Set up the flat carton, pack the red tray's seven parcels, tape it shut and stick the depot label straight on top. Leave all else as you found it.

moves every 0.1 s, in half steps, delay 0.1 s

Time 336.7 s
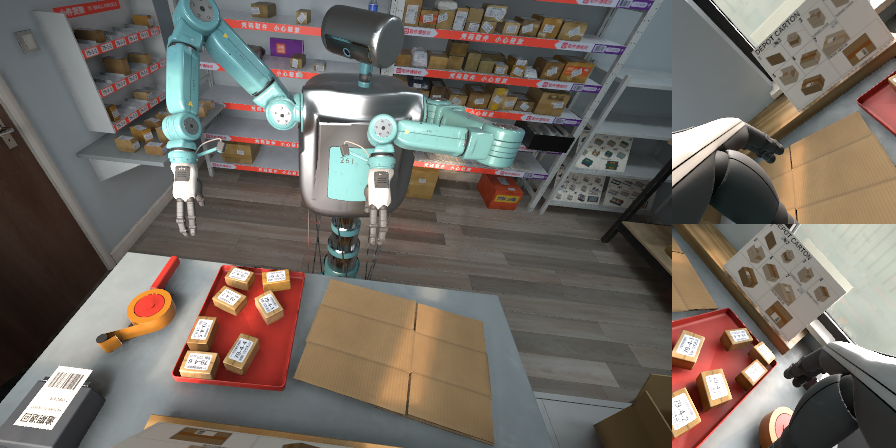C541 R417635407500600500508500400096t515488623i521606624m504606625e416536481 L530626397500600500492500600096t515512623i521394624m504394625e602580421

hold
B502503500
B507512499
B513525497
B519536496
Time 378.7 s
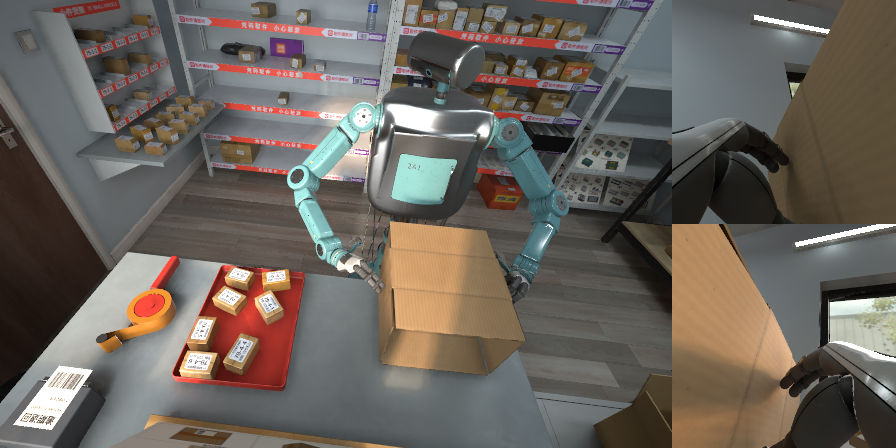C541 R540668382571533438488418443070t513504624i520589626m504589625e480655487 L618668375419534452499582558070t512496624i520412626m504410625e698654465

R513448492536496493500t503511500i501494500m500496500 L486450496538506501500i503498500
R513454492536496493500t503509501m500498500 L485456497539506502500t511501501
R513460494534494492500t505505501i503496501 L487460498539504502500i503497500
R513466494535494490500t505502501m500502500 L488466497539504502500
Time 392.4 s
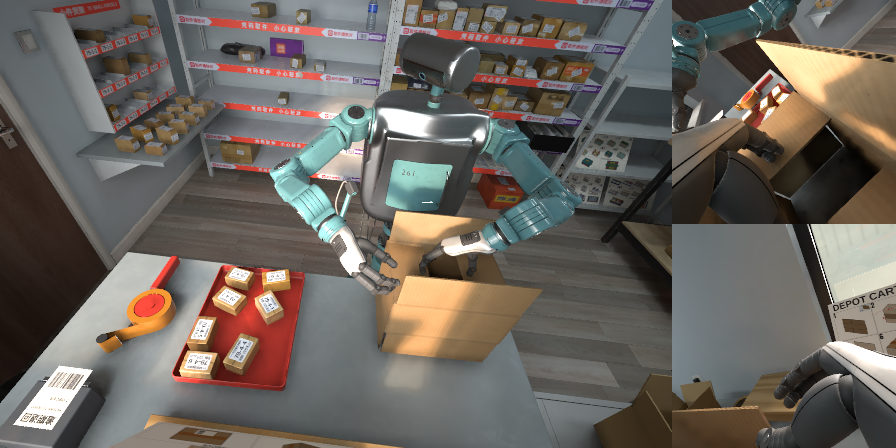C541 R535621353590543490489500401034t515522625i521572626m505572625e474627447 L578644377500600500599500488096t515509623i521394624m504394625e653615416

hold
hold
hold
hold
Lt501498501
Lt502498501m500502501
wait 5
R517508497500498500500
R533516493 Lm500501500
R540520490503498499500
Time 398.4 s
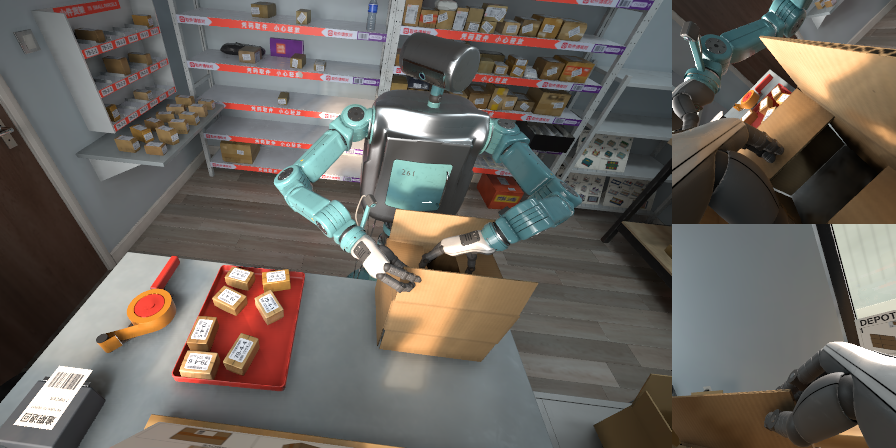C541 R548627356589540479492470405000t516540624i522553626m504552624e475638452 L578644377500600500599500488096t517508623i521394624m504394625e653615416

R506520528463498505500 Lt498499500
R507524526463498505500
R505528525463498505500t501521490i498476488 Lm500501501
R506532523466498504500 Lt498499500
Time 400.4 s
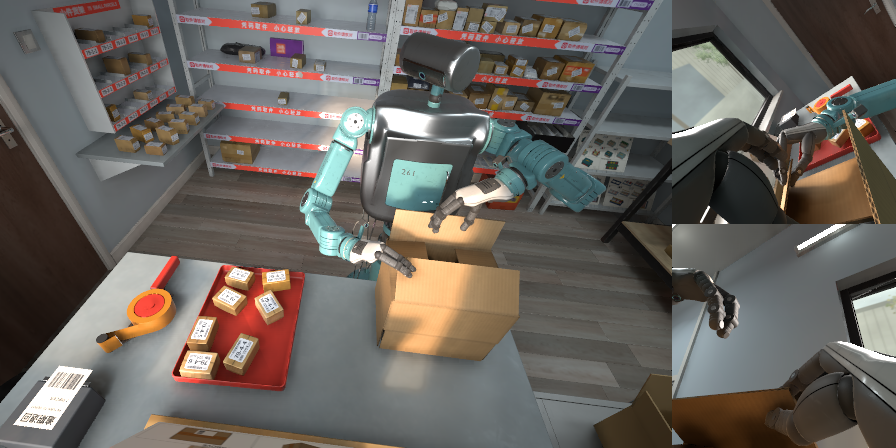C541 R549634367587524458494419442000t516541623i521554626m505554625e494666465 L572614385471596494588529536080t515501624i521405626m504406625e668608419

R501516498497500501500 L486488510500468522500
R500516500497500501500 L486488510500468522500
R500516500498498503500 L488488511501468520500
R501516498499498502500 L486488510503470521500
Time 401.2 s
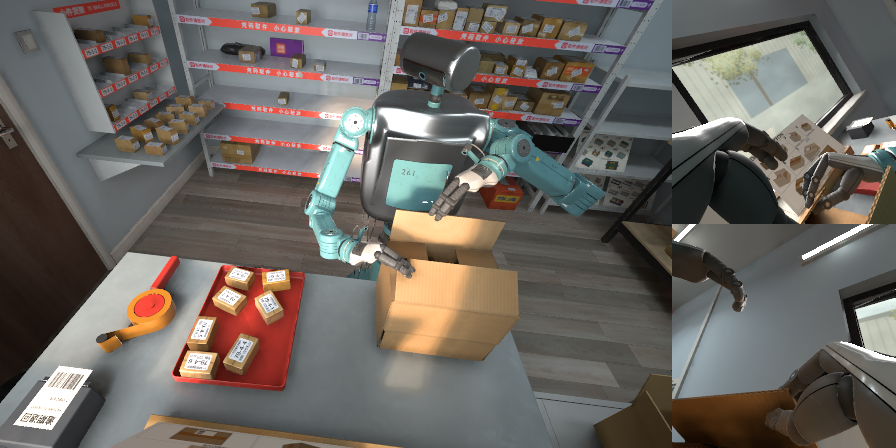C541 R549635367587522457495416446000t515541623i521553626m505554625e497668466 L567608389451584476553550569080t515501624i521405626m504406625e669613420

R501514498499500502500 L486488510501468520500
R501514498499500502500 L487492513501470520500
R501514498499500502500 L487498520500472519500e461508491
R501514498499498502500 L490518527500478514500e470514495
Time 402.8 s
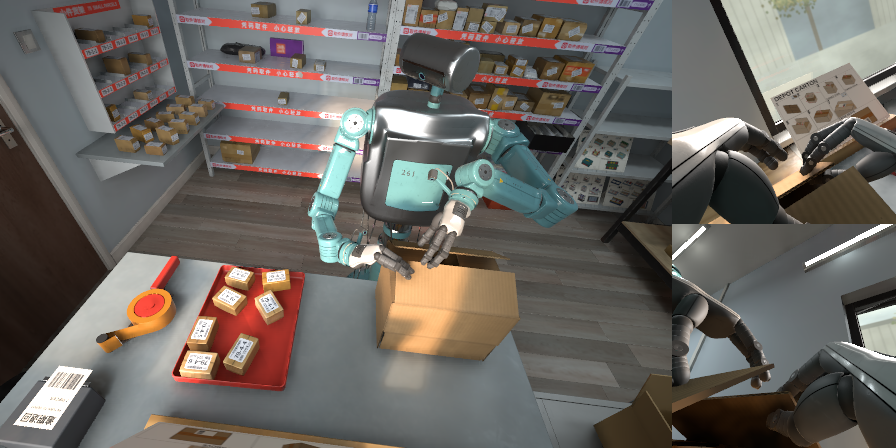C541 R549636367587521456496414450000t514541624i520553626m505554625e500669466 L560630376457588482518528594081t518502624i521405626m504406625e654621417

L501508498
Rt501520492m500493497 Lt493496500
R501500498500500500500 Lt493496500
Lt492496500
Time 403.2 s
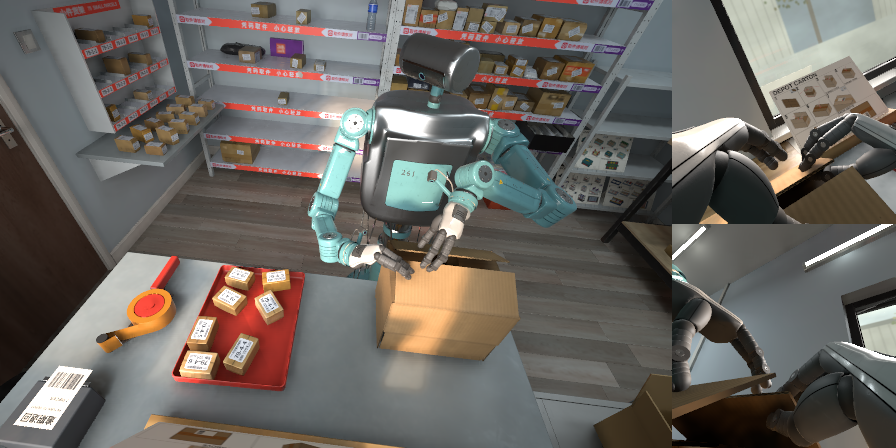C541 R549636367587521456496414450000t514541624i520553626m505554625e500669466 L560630376457589482517528594080t517501624i521405626m504406625e654621417

hold
R500504500
Rm500494497
Rt501510497i500489496m500497499
Rt500499500i500501500m501500500 Lt493496500
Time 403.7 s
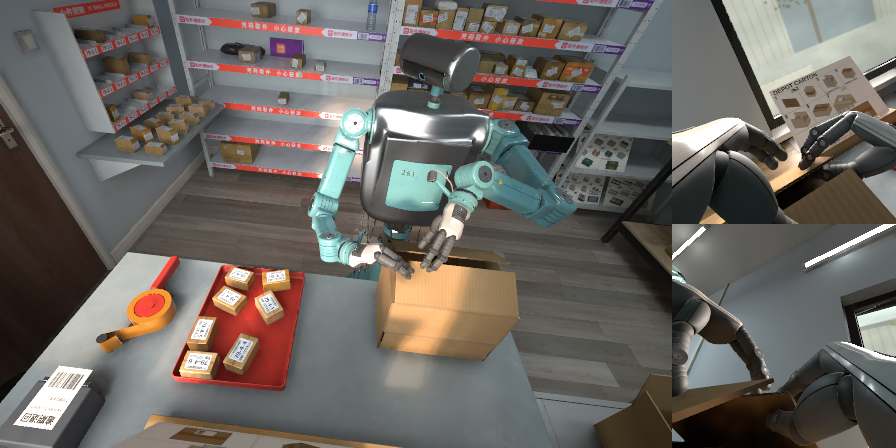C541 R549636367587521455495413450000t514540624i520552626m504554625e500669466 L560630376457589482517528594080t515501624i521405626m504406625e654621417

Rm500501500
Rt499498500i499501500m500502500
Rt500498500i499500499m500501499
Rt500496500i500501499m500502499
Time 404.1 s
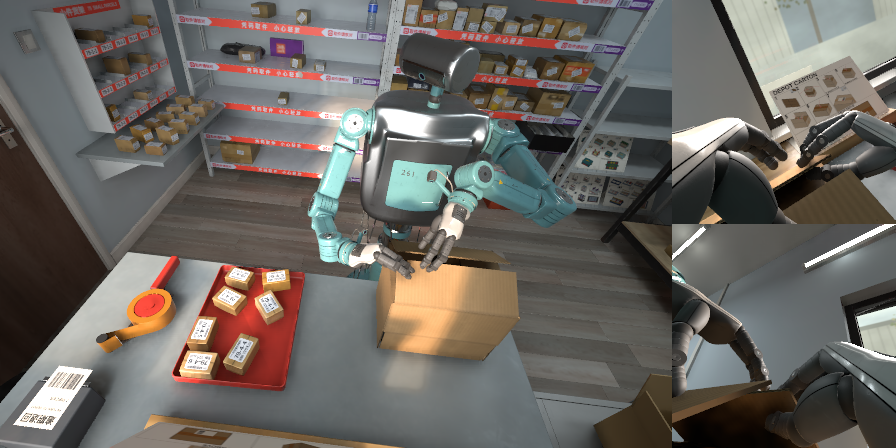C541 R549636367587521455495413450004t514538624i520557627m504557626e500669466 L560630376457589482517528594080t514501624i521405626m504406625e654621417

R503506499t500491500i500508498m500508499
Rt501490500i500511498m500512499 Lt495496501
Ri501510497m500511499
Rm500507499
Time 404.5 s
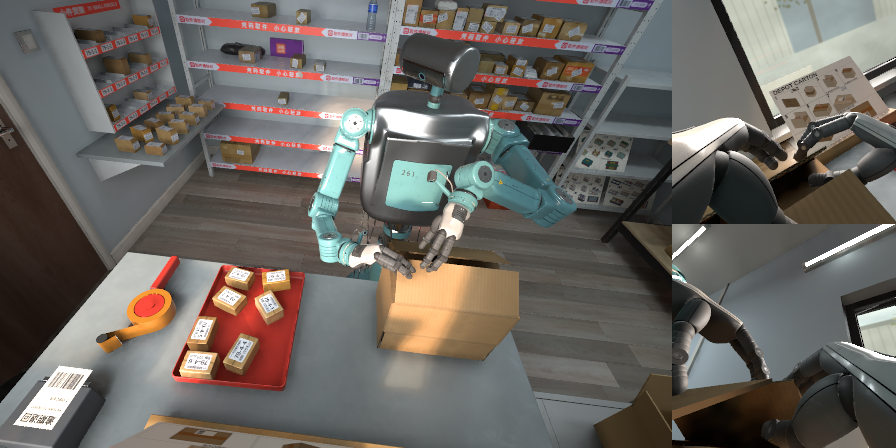C541 R549636367587521455495413450024t515530624i520569625m504567625e500669466 L560630376457589482517528594080t514501625i521405626m504406625e654621417

Lt496496500
Ri501497500m500498501
Ri500495500m500496501
Ri500494500m500495501
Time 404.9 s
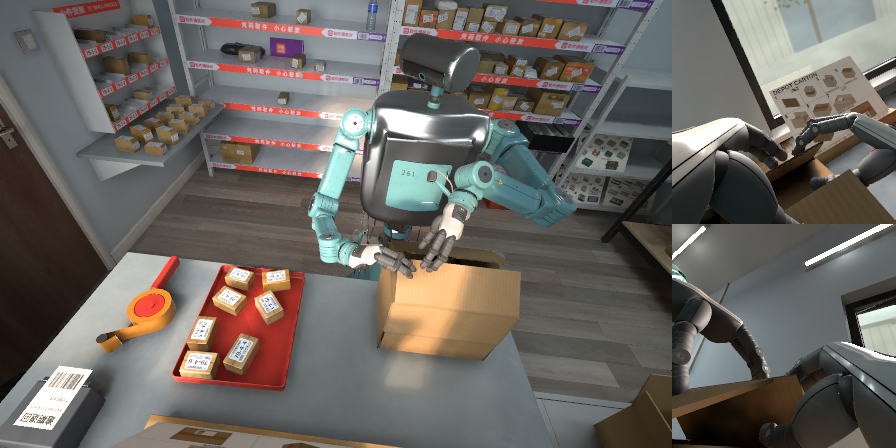C541 R549636367587521456495414450030t515527624i522573624m504571625e500669466 L560630376457589482517528594080t514501625i521405626m504406625e654621417

Ri500493500
Ri500493500m500496500 Lt497497500
Ri500493500 Lt497497499
Ri500493500
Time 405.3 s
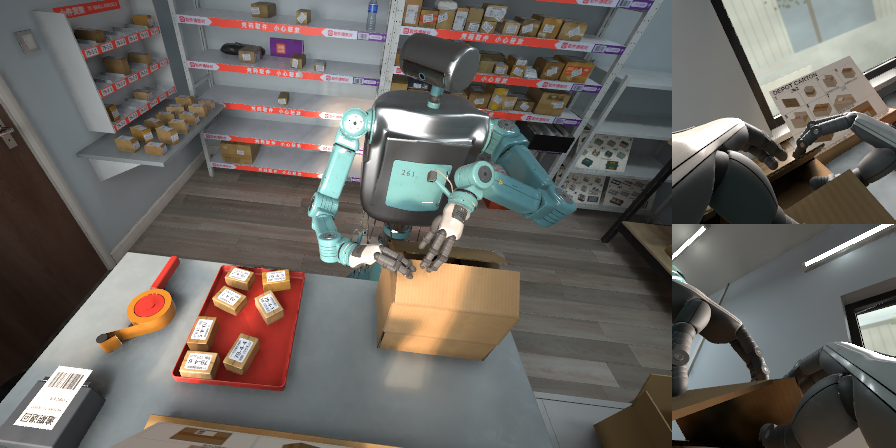C541 R549636367587521456495414450026t515527624i521569625m504567626e500669466 L560630376458589482517528594080t514501625i521405626m504406625e654621417

R487498506504500501500m499498499
R466490516510498499500 Lt497496500
R450484522512498501500i499494499 L499506497500500500500
R442482522510500499500 L499508497501500498500
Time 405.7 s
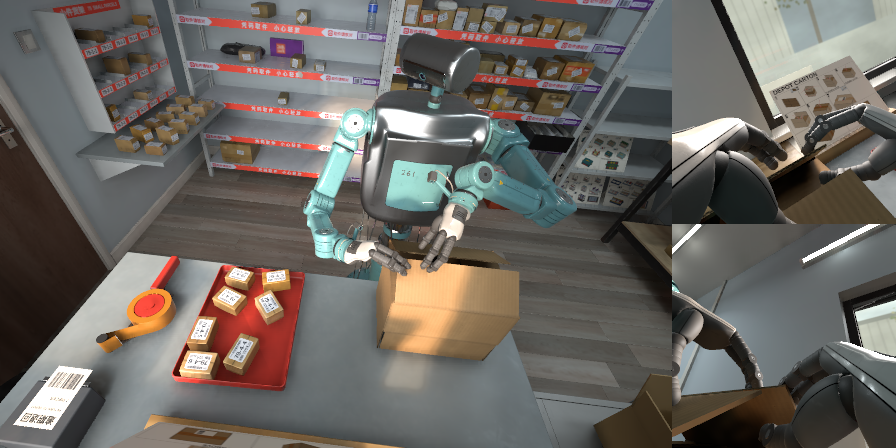C541 R545635369588523457496416446025t515527624i522567626m504566625e496669467 L561630376457589482517528594081t515501624i521405626m504406625e654621417

R445480521510500499500 L499514494507500497500
R449478519510500499500m501501500 L500522493513500494500
R451478516508500498500i500502500 L499534490520500492500t497497501
R452480514508500498500i500504500e457478517 L499542487525500490500
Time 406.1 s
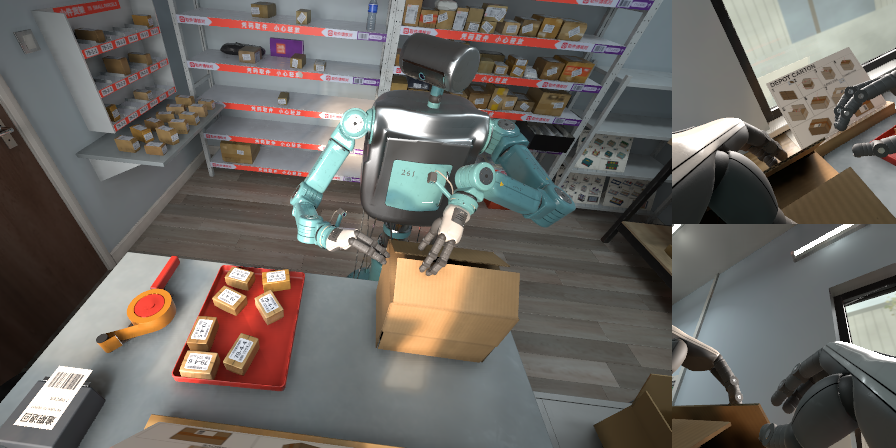C541 R532630375587526459495420440022t515527624i521563625m504566625e482664473 L560633375460591490518518597080t515499624i521405626m505403625e652620417

R455482513508500498500e457476517 L498548489529500488500m499503501
R457482515508500498500 L499552490531500489500t496499500m499505501
R467486510 L500546493523500491500
L499532497513500494500t496500500m498504501
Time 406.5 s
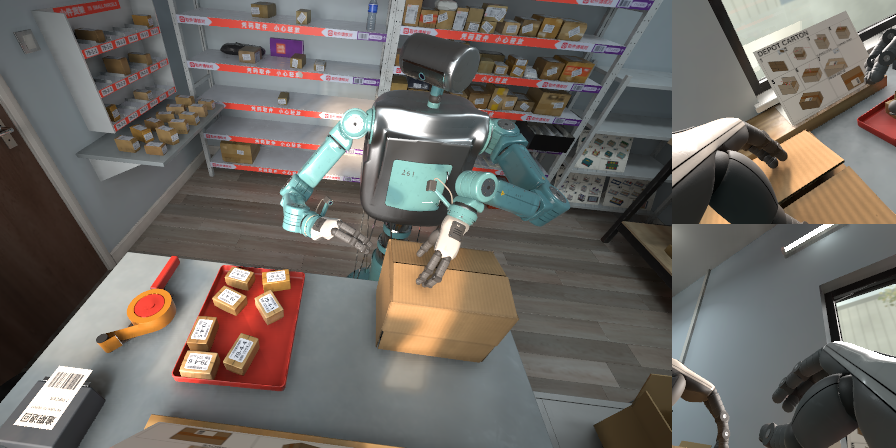C541 R523626378588527460495424435024t515527624i521566625m504566625e475659476 L560640374466594507518499598078t515498625i521405626m505406625e647620416

Lt496501500
hold
Lt497501499m498501501
Lm497500501
Lt497501499m497499501
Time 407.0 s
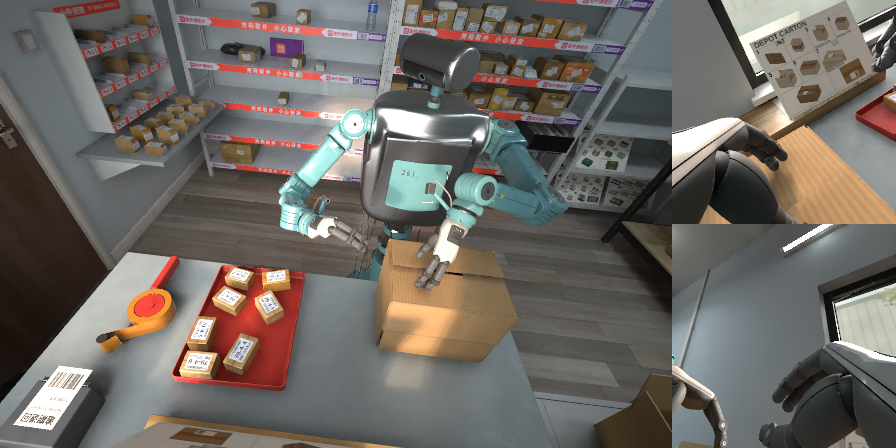C541 R523626378588527461495424436024t515527624i521566625m504566625e475659476 L560640374466594508518498598078t515500625i521405626m505408625e647619416

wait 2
R499502497 Lm498498502
Lt498501500
R499502497 Lm498497501
hold
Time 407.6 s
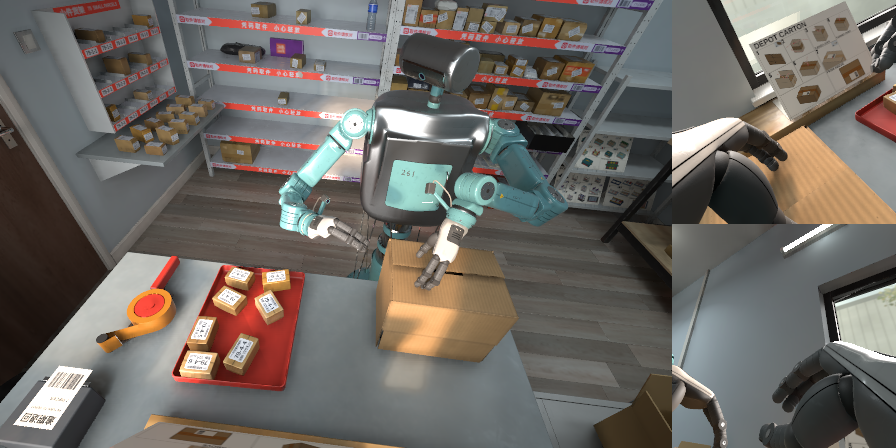C541 R523626378588527460495424436024t515527624i521566625m504566625e475659476 L560640374466594508518498598079t514500624i521405626m504408626e647619416

hold
R489498495502500516500 L503502499t498505500i500497500m497493501
R478496493502500530500t500496500i500504500m500503500 L503486499t498511499i500493500m497486500
R473494494502500537500t500491500i500509500m500509500 L506472499501500498500t499511498i500493500m497485500
R474494495502500537500t500490500i500510500m500510500 L509468501499500497500t499508498m499488499
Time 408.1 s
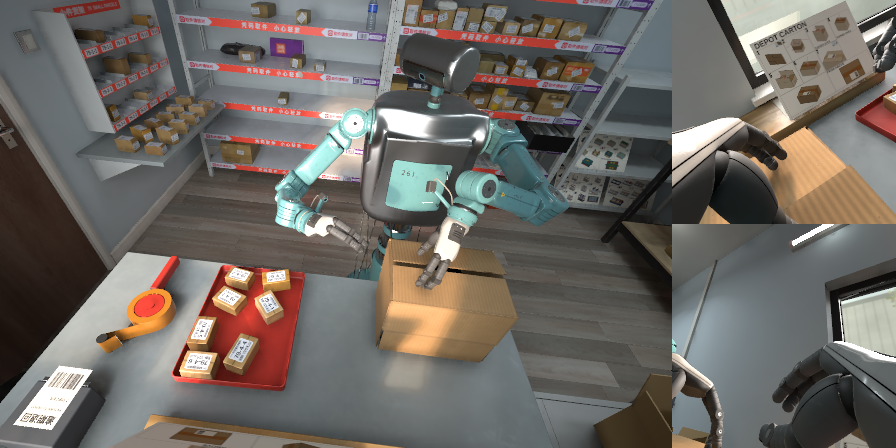C541 R521626377584537461503424435025t515527624i521567625m504567625e471655475 L560638374467594509518497598088t514505624i521401626m503403626e646618416

R473494497502500537500 L516464501498496496500t499504498
R473494497502500537500 L522458500498494496500t499501499m500500499
R474492495502500537500 L526454500495494497500t499499500m502504500
R474492495502500537500 L525456502495494497500t500497501m502506500e516466498
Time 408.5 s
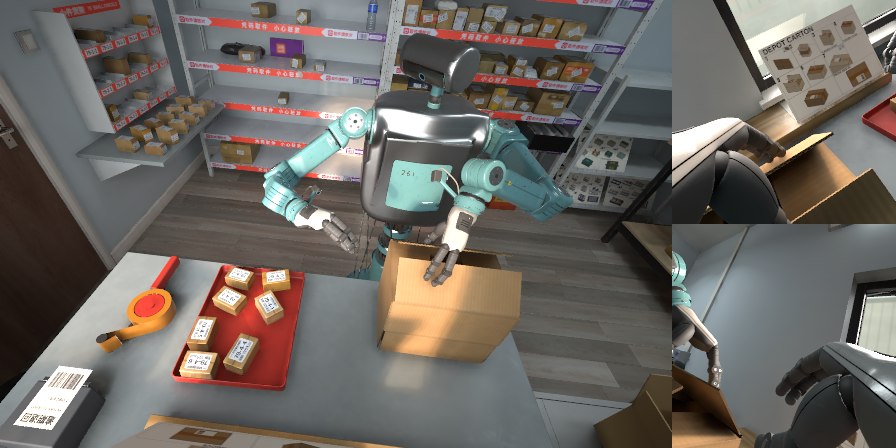C541 R514625376569561461526429434045t515517624i521577625m504577625e462642473 L564629374469595506515498599096t514513622i521399626m502391625e647612415

R476494496502500537500 L525456502494494494500t501496502e514466500
R476496496502500537500 L528456502494494494500m501503500
R476496496502500537500 L526456500494494494500
R476496496501500534500 L523458501496494495500
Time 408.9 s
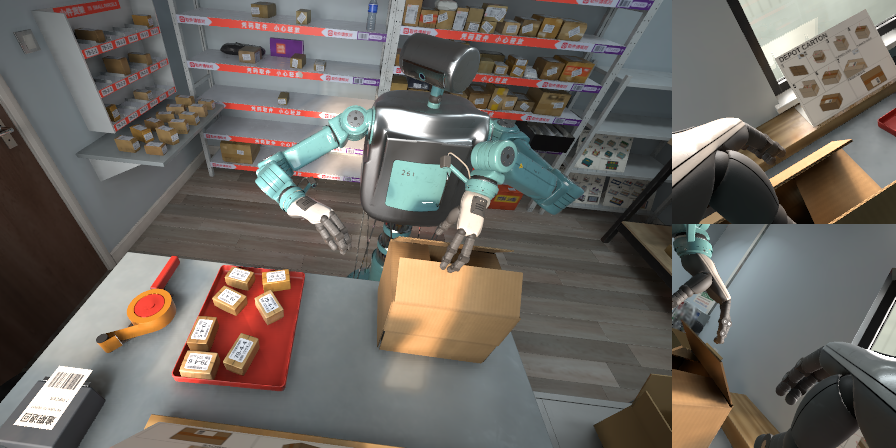C541 R508625375552576462542438434045t515517624i521577625m504577625e460635471 L569621374472596501511502599096t514510623i521399626m504397625e650607415

R485496497503500521500 L516474501
hold
hold
hold
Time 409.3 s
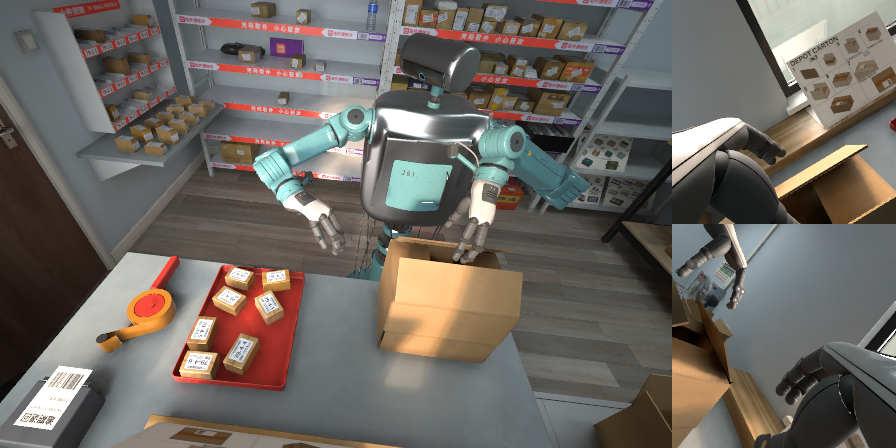C541 R505624375539584463552447433045t515517624i521577625m504577625e459630469 L573615374474597499508503600096t514509624i521399626m504397625e651603415

hold
Lt501500500
R501500503
hold
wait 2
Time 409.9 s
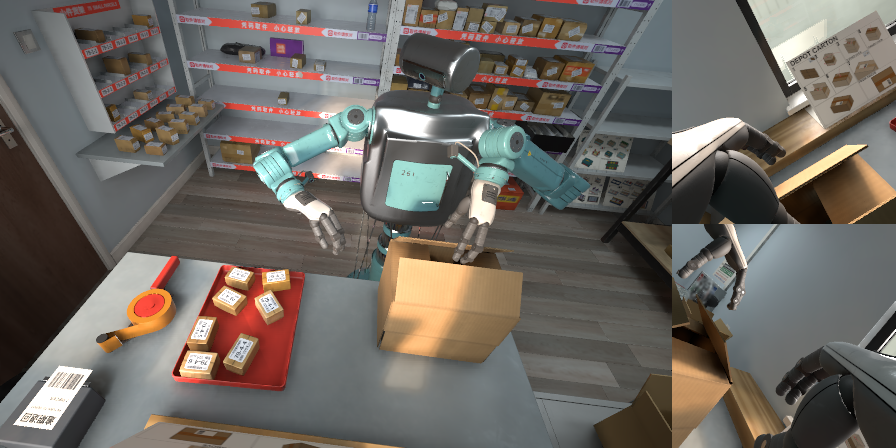C541 R505624375539584463552447433045t515517624i521577625m504577625e459630469 L573615374474597499508503600096t515509624i521399626m504397625e651603415

B500498500
B500494500
B500487501
B499480502
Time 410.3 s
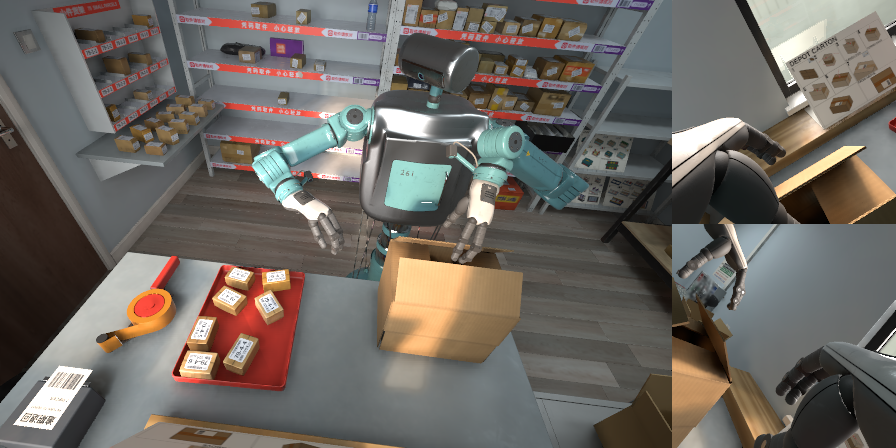C541 R503624375539584463552447433045t515517624i521577625m504577625e456630469 L570615374474596499508503600096t515509624i521399626m504397625e648603416

B499473503
R497500501 B499467503
B499461503
B499456503
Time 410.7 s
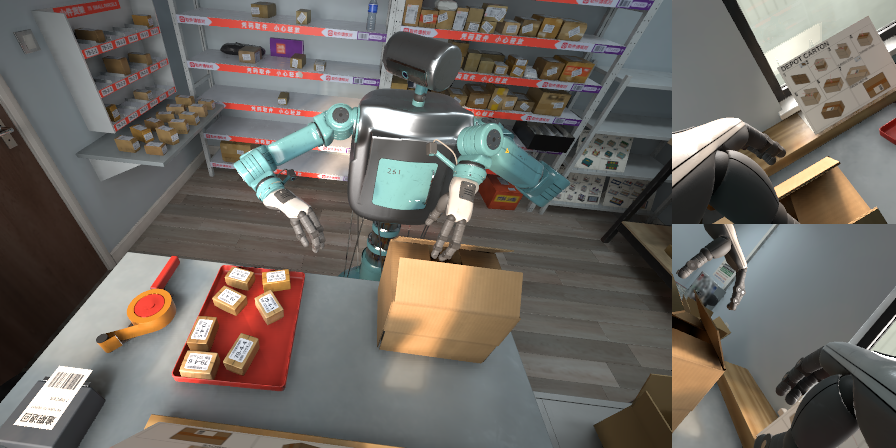C541 R492624376539584464552447433045t515517624i521577625m504577625e446630469 L559615376474596499507503600096t515509624i521399626m504397625e639603417

B499450504
B499446505
B499442505
B499438505
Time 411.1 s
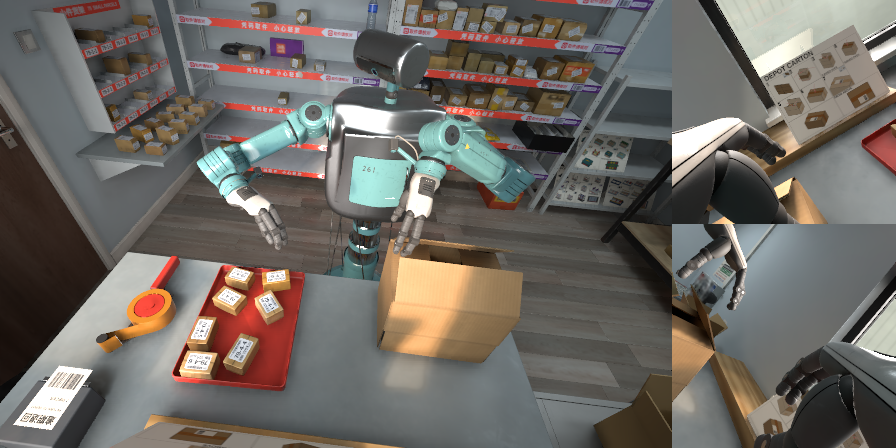C541 R467624377540584464553447434045t515517624i521577625m504577625e419630470 L535615378474596498506503600096t515509624i521399626m504397625e612603421

B498435505
B498433506
B499431506
B499430506
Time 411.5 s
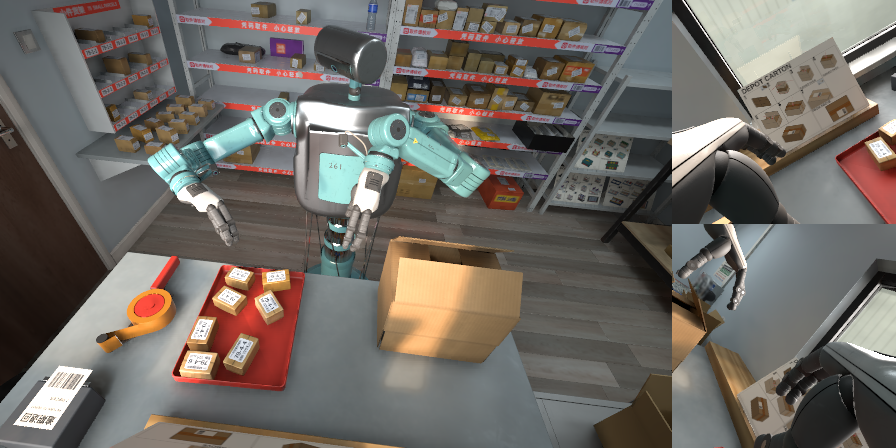C541 R440624378541584465554447435045t515517624i521577625m504577625e389630470 L507615380474596498504503600096t515509624i521399626m504397625e583603425

B498430506
B498430506
B499431506
B499433505
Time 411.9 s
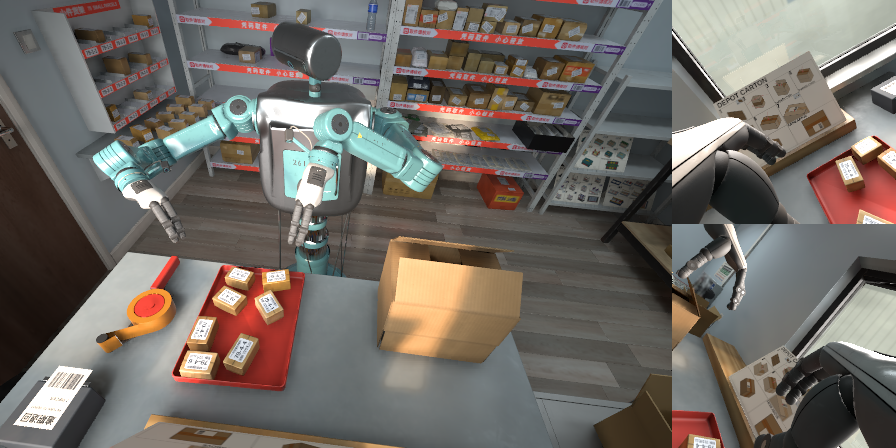C541 R411624379541584466556447436045t515517624i521577625m504577625e359630470 L478615382474597497502503600096t515509624i521399626m504397625e554603428

B499435505
B498437505
B498441505
B499445505
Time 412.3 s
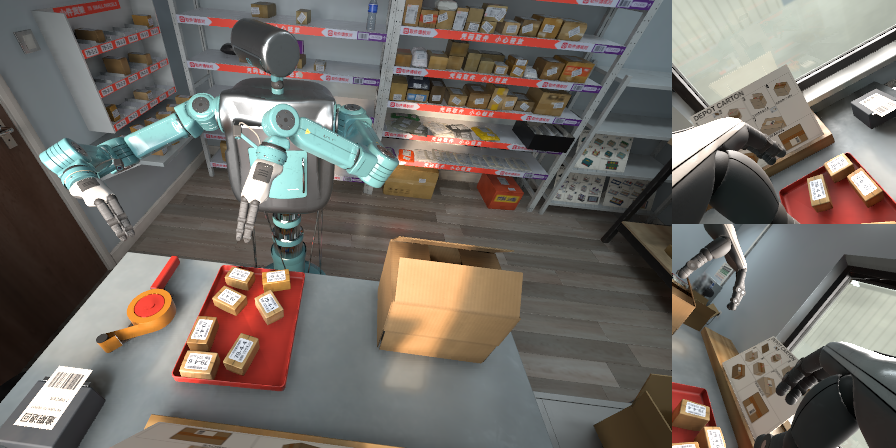C541 R384624379542584466556447437045t515517624i521577625m504577625e331630469 L452615383474597497501503600096t515509624i521399626m504397625e527603430

B499450504
B499455504
B499460503
B499466503
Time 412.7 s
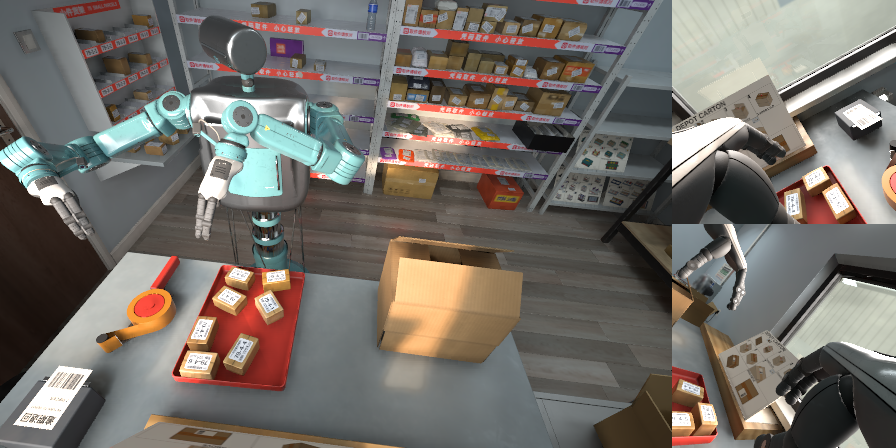C541 R365624379542584467557447438045t515517624i521577625m504577625e311630468 L433615384474597497500503600096t515509624i521399626m504397625e507603432

B499472503
B500478502
B500485501
B500492500
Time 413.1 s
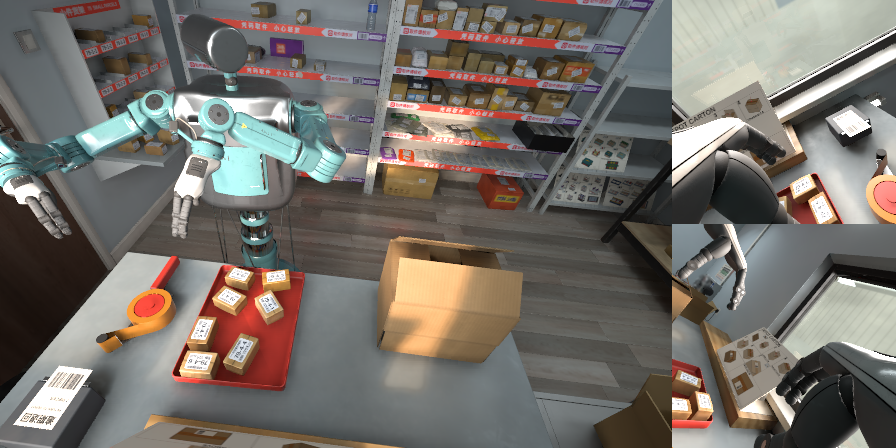C541 R356624378543584467558447438045t515517624i521577625m504577625e301630468 L423615384474597496499503600096t515509624i521399626m504397625e497603432

hold
hold
hold
hold
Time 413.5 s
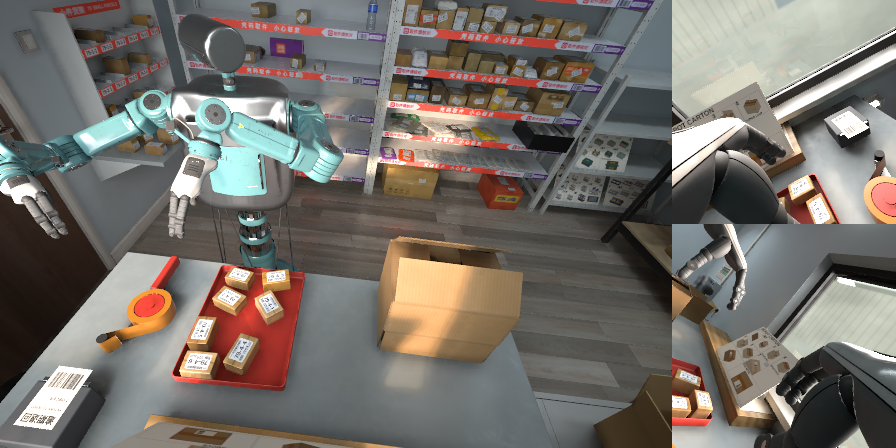C541 R356624378543584467558447438045t515517624i521577625m504577625e301630468 L423615384474597496499503600096t515509624i521399626m504397625e497603432

hold
R515530517497492512500
R532560535493482524500
R539572543491480528500
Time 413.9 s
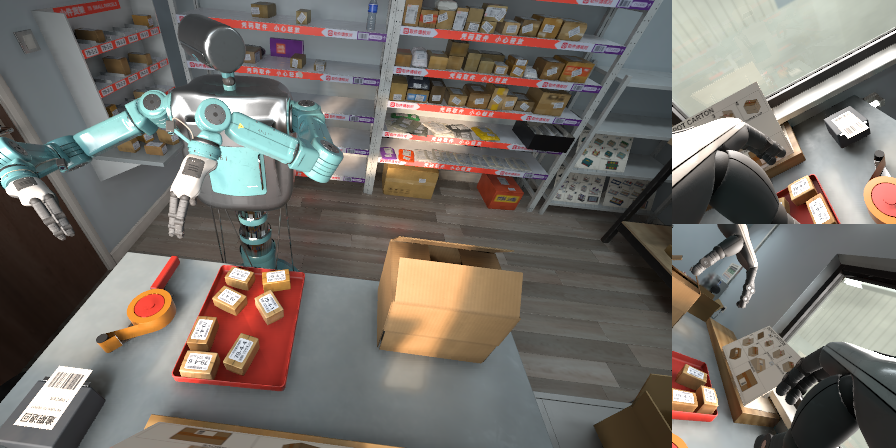C541 R359631382537587468566451443045t515517624i521577625m504577625e300631469 L423615384474597496499503600096t515509624i521399626m504397625e497603432

R537570541492480526500
R537572541494478527500
R537572541493478529500
R539572543491478528500
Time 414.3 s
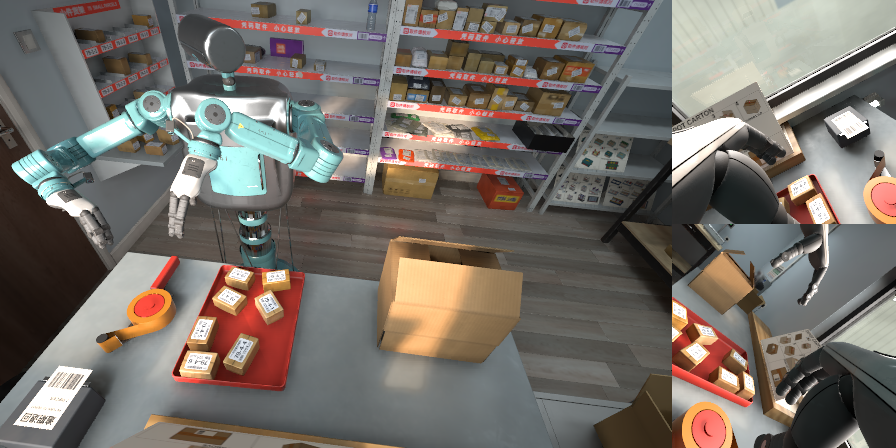C541 R366646391524591467582463457045t515517624i521577625m504577625e300634473 L423615384474597497499503600096t515509624i521399626m504397625e497603432

R537572541491480528500
R537572541491480528500
R539572543494478527500
R538572544494478527500
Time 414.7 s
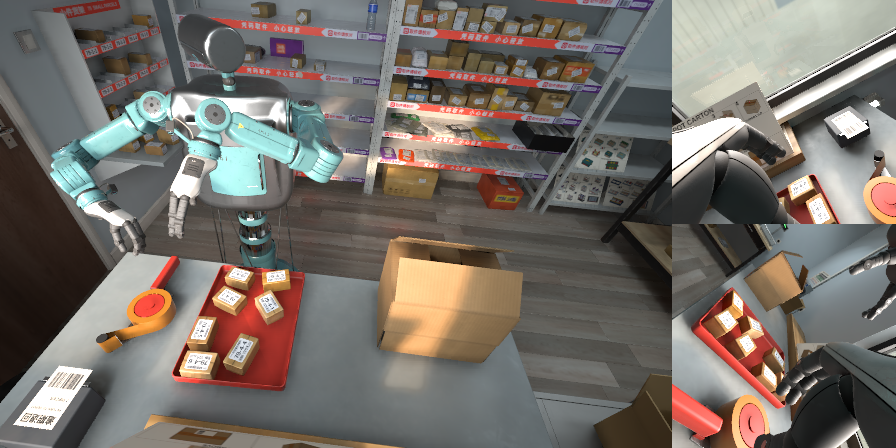C541 R373660399512592464593477471045t515517624i521577625m504577625e300637474 L423615384474597496499503600096t515509624i521399626m504397625e497603432

R536572543491480528500
R539572543491480528500
R536566540493480524500
R522540524496488517500
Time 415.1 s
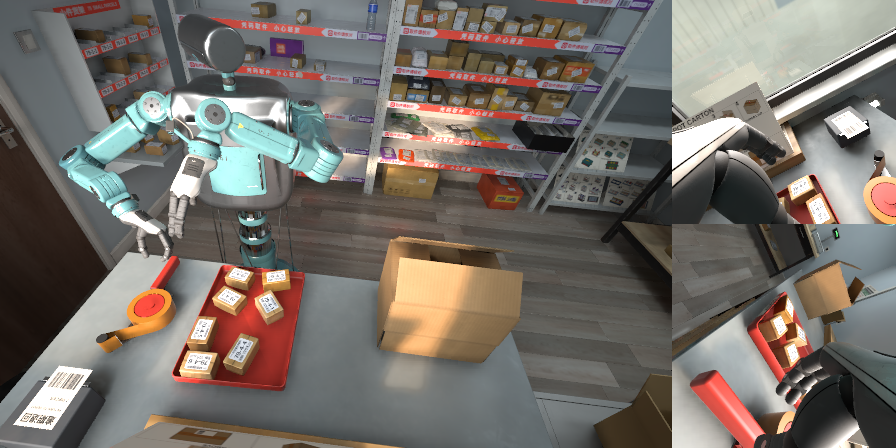C541 R380676408499591459599495486045t515517624i521577625m504577625e303642474 L423615384474597496499503600096t515509624i521399626m504397625e497603432

R506516509
hold
R500500500
R499504497
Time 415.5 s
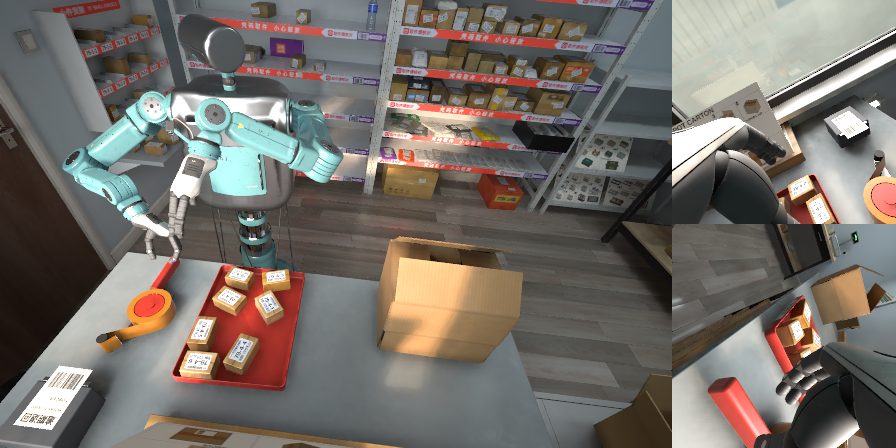C541 R382679410495591458599500490045t515517624i521577625m504577625e305644474 L423615384474597496499503600096t515509624i521399626m504397625e497603432

R498534484
R495564471
R495566468
R497548476
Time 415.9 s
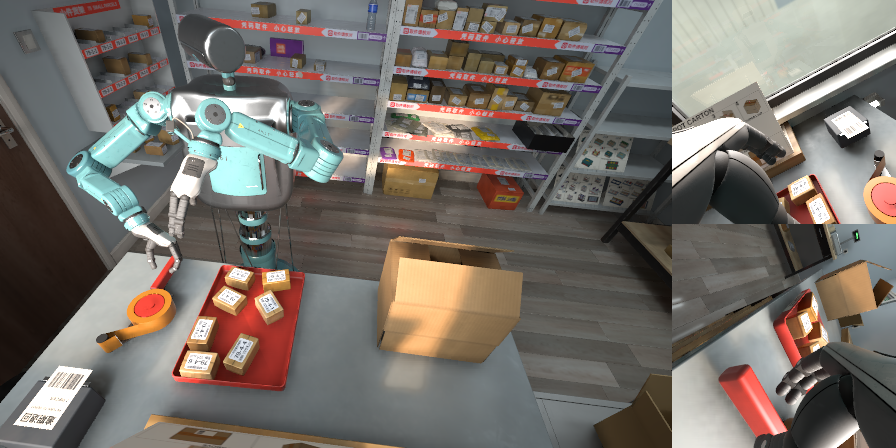C541 R381689405496591458599500490045t515517624i521577625m504577625e307648474 L423615384474597496499503600096t515509624i521399626m504397625e497603432

R498526489
R499508497
hold
Rt500503500i500498500m500498500
Rt500506500i500496500m500496500
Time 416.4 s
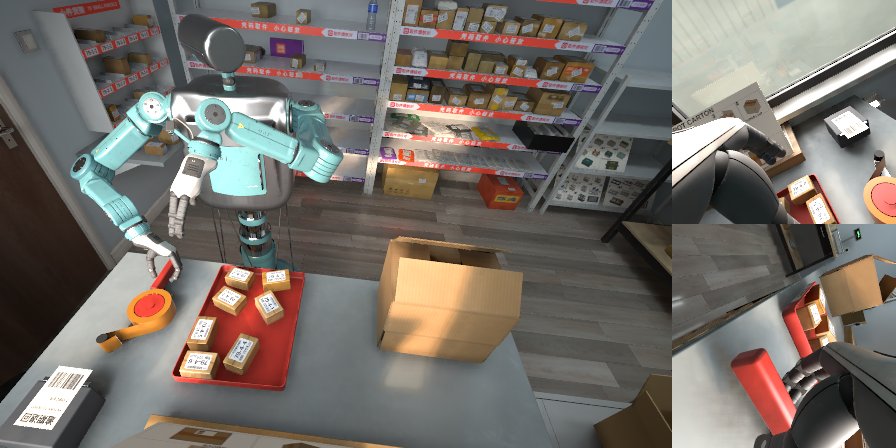C541 R381693403496591458599500490045t515517624i521577625m504577625e308649473 L423615384474597496499503600096t515509624i521399626m504397625e497603432

Rm500496500
Rt500504500i500496500m500496500
Rt500504500i500496500m500496500
Rm500496500
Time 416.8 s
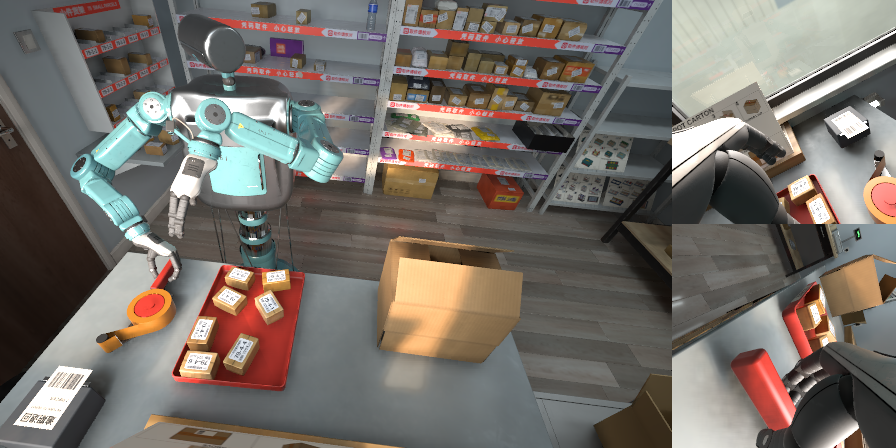C541 R381693403496591458599500490036t515522624i521573625m504573625e308649473 L423615384474597496499503600096t515509624i521399626m504397625e497603432

Rt500503500i500496500m500496500
Rt500504500i500497500m500496500
Ri500496500m500496500
Rt500504500i500497500m500496500
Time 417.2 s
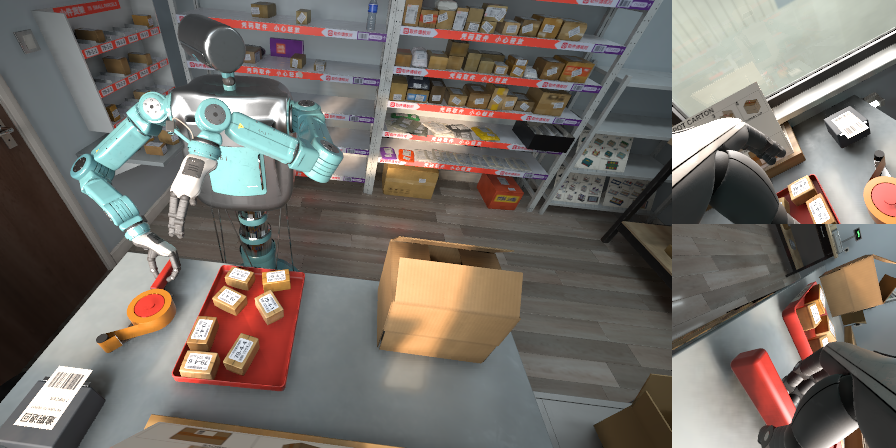C541 R381693403496591458599500490027t515526624i521568625m504568625e308649473 L423615384474597496499503600096t515509624i521399626m504397625e497603432

Rt500504500i500496500m500501500
Rt500504500i500496500
Rt500504500i500496500
Rt500503499i500499500m500498500
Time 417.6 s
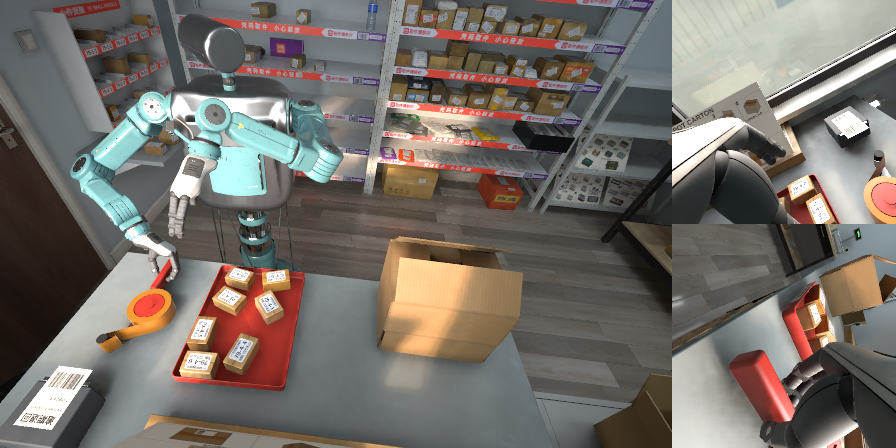C541 R381693403496591458599500490021t515530625i521565625m504568625e308649473 L423615384474597496499503600096t515509624i521399626m504397625e497603432

Rt501510497i500494498m500495499
Rt501518494i500489496m500493498
Rt502519494i500487496m500494498
Rt502519494i500487496m500493498
Ri499487496
hold
